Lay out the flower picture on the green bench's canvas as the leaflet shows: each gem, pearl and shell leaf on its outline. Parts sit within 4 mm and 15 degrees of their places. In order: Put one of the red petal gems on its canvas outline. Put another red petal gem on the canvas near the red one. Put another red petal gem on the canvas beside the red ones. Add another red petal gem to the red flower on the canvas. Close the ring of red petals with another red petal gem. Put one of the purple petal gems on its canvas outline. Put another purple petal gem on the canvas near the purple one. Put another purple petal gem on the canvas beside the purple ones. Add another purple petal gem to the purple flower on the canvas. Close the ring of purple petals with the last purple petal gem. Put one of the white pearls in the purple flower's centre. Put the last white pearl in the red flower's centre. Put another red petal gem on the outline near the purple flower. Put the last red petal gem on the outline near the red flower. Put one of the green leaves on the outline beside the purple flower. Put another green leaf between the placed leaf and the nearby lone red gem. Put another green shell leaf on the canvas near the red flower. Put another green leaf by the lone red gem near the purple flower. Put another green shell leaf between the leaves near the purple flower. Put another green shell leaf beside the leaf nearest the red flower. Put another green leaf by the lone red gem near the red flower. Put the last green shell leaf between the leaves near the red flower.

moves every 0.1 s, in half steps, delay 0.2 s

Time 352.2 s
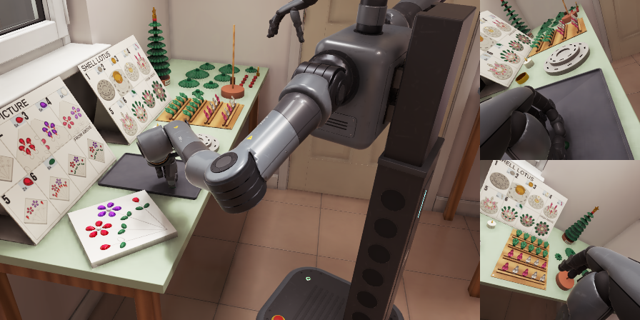C530 R541591616499600500417500556096t517487622i529606623m506607625r482607621e650544593 L453672504514599504520501402000t517461608i524449609m506456573r487460565e497604406

L501486498500496500500t500508500i501490500
L500496500500496500500
L498500499500496500500
L498500499500496500500
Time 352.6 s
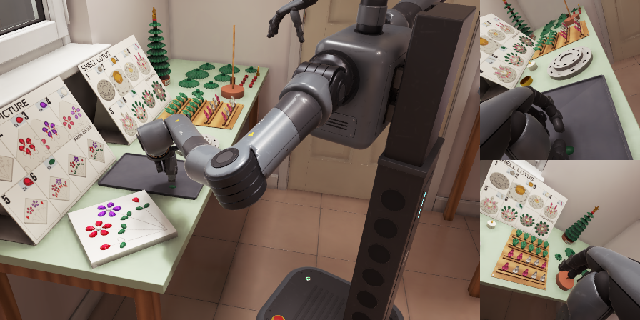C530 R541591616499600500417500556096t517487622i529606623m506607625r482607621e650544593 L453667504514599504521501402002t517467608i525440609m506456575r487460566e497602405

L500500500500496500500
hold
L500502500500496500500
L500504500
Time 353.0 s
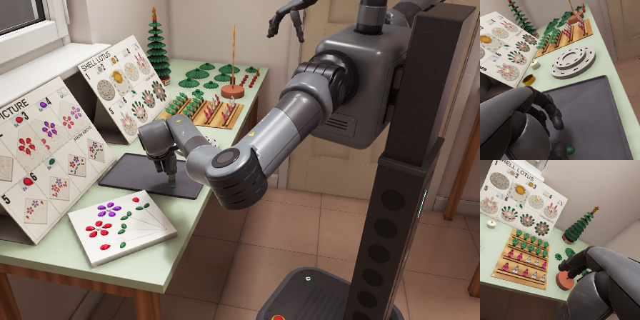C530 R541591616499600500417500556096t517487622i529606623m506607625r482607621e650544593 L453667504513599505524501403006t517470607i525438609m506456575r487460567e498601404

L500506500500496500500
L498512499
L500516500500498500500
L500514500
